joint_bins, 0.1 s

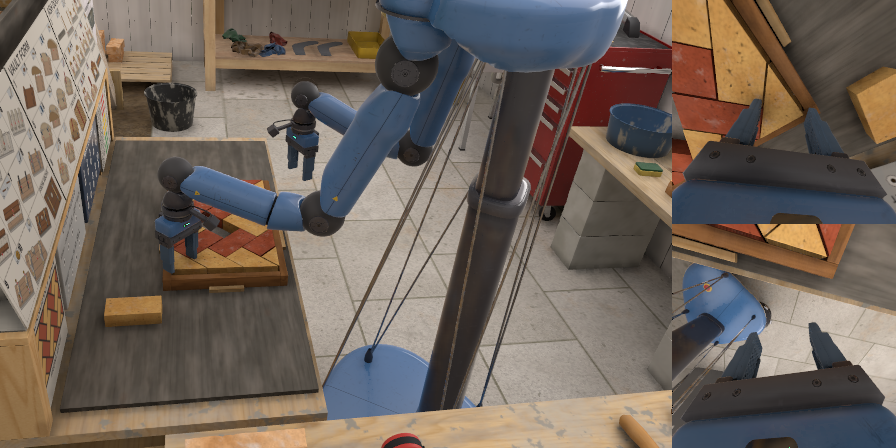R joints -10 3 109 0 -113 131, 439 -152 106, -1 0 -100, 85 -52 -1, 66. L joints 15 14 89 0 -104 -26, 506 329 71, 0 -1 -100, 18 98 -1, 61. Torso joints 716. Base. Camera -216 1310 971, 29 -79 -54, -91 -40 10

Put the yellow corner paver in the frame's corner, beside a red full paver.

128 128 128 128 128 128 179 128 128 128 128 128 128 180 128 128 128 128
